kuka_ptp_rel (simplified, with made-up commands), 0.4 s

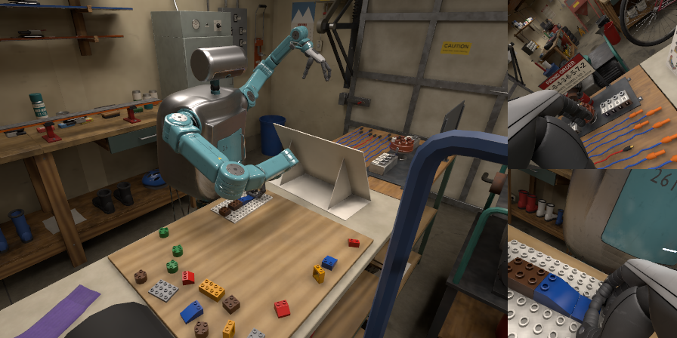R joints 80 23 -90 102 112 -98 -74, 296 -105 16, -10 -32 -94, -95 31 0, 0, tips 19 39 102, 20 52 103, 7 43 69. L joints 40 108 12 99 109 -94 12, 346 478 407, 0 0 -100, -100 0 0, 96, tips 15 12 123, 21 -106 124, 4 -106 125. Torso joints 293. Base. Camera 760 -1003 657, -40 80 -45, 89 46 1

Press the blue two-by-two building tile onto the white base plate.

R: PTP_REL {A1 0.44, A2 0.20, A3 0.41, A4 0.65, A5 0.57, A6 -0.28, A7 0.59}
R: SET_thumb({thumb_x -0.1, thumb_y -4.6, thumb_z 2.2})
R: SET_index({index_x -0.7, index_y 5.2, index_z 2.6})
R: SET_middle({middle_x 0.1, middle_y 0.1, middle_z -0.1})
L: PTP_REL {A1 0.11, A2 -0.02, A3 -0.01, A4 0.03, A5 0.00, A6 -0.07, A7 0.03}
